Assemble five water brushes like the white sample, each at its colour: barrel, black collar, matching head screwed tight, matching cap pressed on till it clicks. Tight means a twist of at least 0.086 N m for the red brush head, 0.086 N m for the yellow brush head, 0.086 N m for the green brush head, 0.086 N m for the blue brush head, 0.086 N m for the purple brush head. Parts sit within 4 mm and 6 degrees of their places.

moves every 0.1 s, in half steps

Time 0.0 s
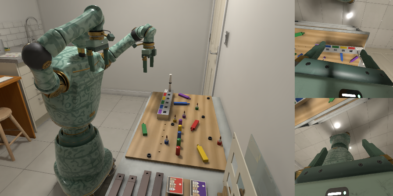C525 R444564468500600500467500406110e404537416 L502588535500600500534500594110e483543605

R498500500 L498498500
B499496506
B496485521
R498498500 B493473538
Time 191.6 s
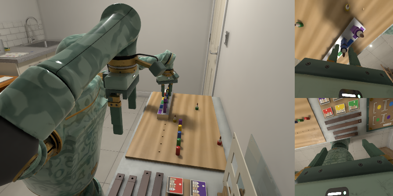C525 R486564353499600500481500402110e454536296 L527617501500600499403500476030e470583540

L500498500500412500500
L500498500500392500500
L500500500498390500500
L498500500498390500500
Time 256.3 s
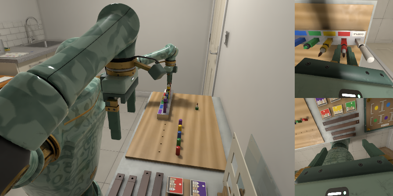C525 R486564349500600500480500402110e453537291 L536616545500600500550500587018e468584536

L500500500500610500500
L500500500500612500500
L500500500500612498500
L500500500500610498500
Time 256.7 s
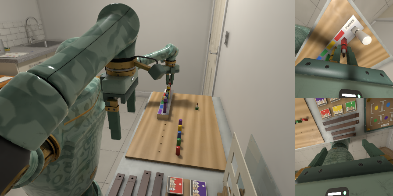C525 R486564349500600500480500402110e453537291 L536616545499600500598501521018e468584536

L500500500500610498500
L500500500502610498500
L500500500502610498500
L500500500500610498500
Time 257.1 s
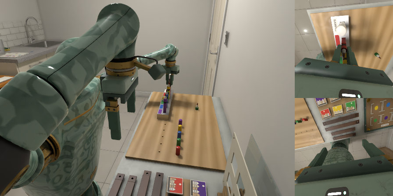C525 R486564349500600500480500402110e453537291 L536617545500600500581500442018e468584536

L500500500500610498500
L500500500500612498500
L500500500500612498500
L500500500500610498500
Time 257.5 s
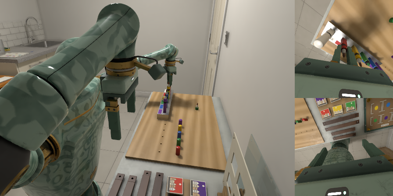C525 R486564349500600500480500402110e453537291 L537617545500600500511500401018e468584536

L498500500500610498500
L498500500500610500500
L500500500500586500500
L500500500500542500500
